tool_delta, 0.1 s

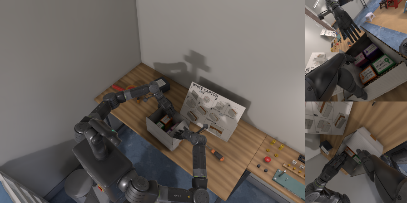R 108 1214 771, -70 -6 71, 9 98 17, 28, tips 54 105 74, 26 143 96, 4 152 103, -18 145 98, -39 121 88. L 46 1298 929, 7 99 7, -69 0 72, 96, tips 14 15 122, 21 -105 124, 4 -106 126, -13 -107 122, -28 -103 103. Base. Camera 2273, -3 78 62, 100 3 0

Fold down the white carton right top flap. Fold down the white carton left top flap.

R495530516501500500501t501500500i500500501m500501499r500500500l500502498 L501470515500500500498t501496501i500500500m500500500r500500500l500499499 B500500500
